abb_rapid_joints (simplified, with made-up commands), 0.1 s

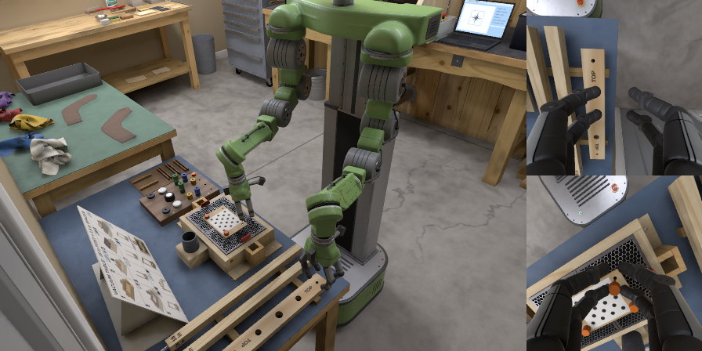R joints -19 -24 90 31 48 -126 5, 441 -51 789, -9 4 -99, 50 86 -1, 10, tips 19 -13 146, 18 13 146, -18 15 147, -18 -15 147. L joints 18 -15 72 52 54 -140 -54, 479 331 820, 0 0 -100, 0 100 0, 36, tips 18 26 146, 18 -26 146, -18 -25 147, -18 26 147. Torso joints 644. Base. Camera 990 748 1663, -50 -63 -60, -75 66 -6
T_ROB_R: MoveAbsJ [-19.4,-24.5,90.0,31.2,48.3,-125.6,4.5], v10, fine, tool0;
T_ROB_R: g_MoveTo 10.1;
T_ROB_R: Set_thumb [18.5,-13.4,146.2];
T_ROB_R: Set_index [18.4,12.7,146.5];
T_ROB_R: Set_middle [-18.4,14.6,146.8];
T_ROB_R: Set_ring [-18.4,-14.6,146.9];
T_ROB_L: MoveAbsJ [18.4,-14.6,71.8,52.0,54.1,-140.2,-54.1], v10, fine, tool0;
T_ROB_L: g_MoveTo 36.0;
T_ROB_L: Set_thumb [18.5,26.0,146.5];
T_ROB_L: Set_index [18.4,-25.9,146.4];
T_ROB_L: Set_middle [-18.4,-25.5,147.0];
T_ROB_L: Set_ring [-18.4,25.9,146.6];
Set_torso [643.5];
Set_base [0.0,0.0,0.0];

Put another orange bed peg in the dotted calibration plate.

T_ROB_R: MoveAbsJ [-19.4,-24.6,89.0,31.7,47.9,-124.3,3.7], v60, fine, tool0;
T_ROB_R: g_MoveTo 9.7;
T_ROB_R: Set_index [18.4,12.4,146.7];
T_ROB_R: Set_middle [-18.4,2.6,142.8];
T_ROB_R: Set_ring [-18.4,-2.6,142.9];
T_ROB_L: MoveAbsJ [18.5,-14.7,71.8,52.0,54.1,-140.2,-54.1], v10, fine, tool0;
T_ROB_L: g_MoveTo 35.8;
T_ROB_L: Set_thumb [18.5,26.4,146.4];
T_ROB_L: Set_index [18.4,-26.0,146.4];
T_ROB_L: Set_middle [-18.4,-25.6,146.9];
T_ROB_L: Set_ring [-18.4,26.0,146.6];
